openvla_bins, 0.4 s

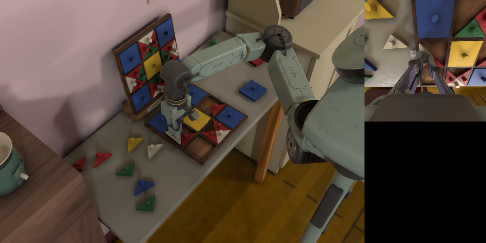R -19 27 1362, 0 64 77, 67 -57 48, 10. Base. Camera 1133, -1 -63 -77

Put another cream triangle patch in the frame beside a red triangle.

128 130 129 128 119 119 1 128 128 128
